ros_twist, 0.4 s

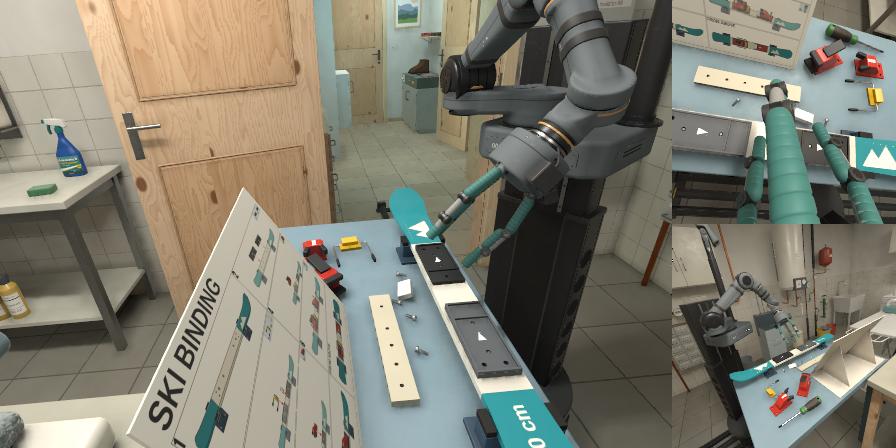R 507 127 156, 59 -35 -73, 21 -80 56, 77. Base. Camera 960 476 471, -49 -75 -45, -81 58 -7

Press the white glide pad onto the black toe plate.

twist: {linear: {x: 0.022, y: -0.118, z: -0.039}, angular: {x: 0.73, y: 0.47, z: -0.66}}
gripper: {position: 0.074}
cmd_vel: {linear: {x: 0.000, y: 0.000}, angular: {z: 0.000}}
